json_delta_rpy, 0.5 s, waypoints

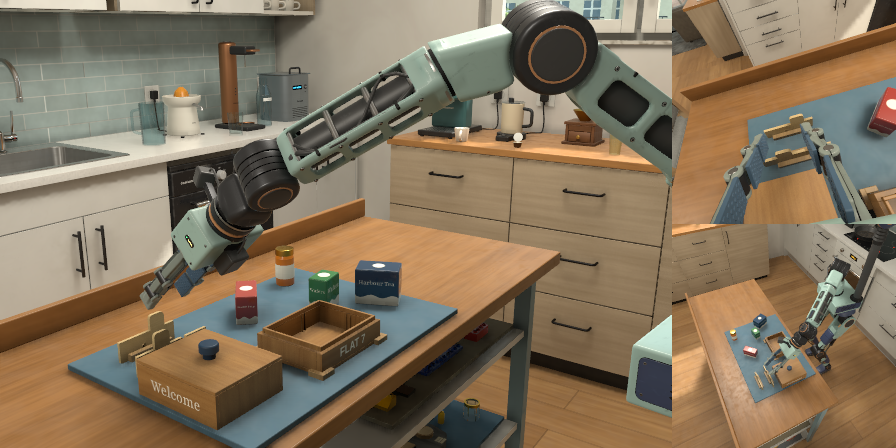R 649 465 135, 72 7 -69, 10 -99 0, 50. Base. Camera -183 973 497, 67 -69 -27, -72 -70 -1

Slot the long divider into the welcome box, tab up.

{"arm": {"position": {"x": 4.4, "y": 9.8, "z": -4.0}, "rotation": {"roll": 0.8, "pitch": -1.5, "yaw": 1.4}}, "base": {"forward": 0.1, "left": 0.1, "turn_left": 0.0}}
